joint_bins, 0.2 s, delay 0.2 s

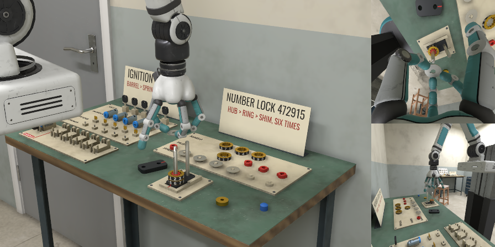R joints -2 31 129 -1 21 71, 454 17 138, 0 -1 -100, 38 -93 1, 29, tips 0 -23 132, 93 -30 143, 13 18 132, -13 18 132, -93 -30 143. Torso joints 869. Base. Camera -225 -894 593, 58 74 -35, 78 -62 -1

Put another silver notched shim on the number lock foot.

128 132 127 128 125 128 24 128 128 128 128 128 128 128 128 128 128 128 128 128 128 128 128 128 128 128
